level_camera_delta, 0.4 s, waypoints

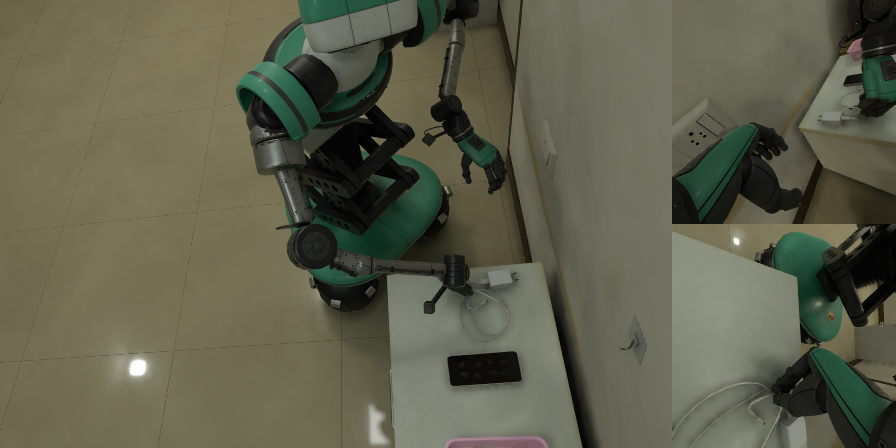R 79 1383 672, 51 86 -7, -55 39 74, 0, tips 15 38 125, 24 48 125, 7 50 127, -10 43 56, -22 42 51. L 146 1272 924, 2 97 -24, -75 17 64, 57, tips 15 -10 124, 21 -83 126, 4 -83 125, -12 -84 122, -27 -85 109. Camera 1410, -16 82 55, 98 19 0

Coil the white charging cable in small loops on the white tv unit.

R498501500499500501500t501517495i498494498m499491495r499500500l500500500 L500500500500500500501t500500500i500501500m500500500r500500500l500500500
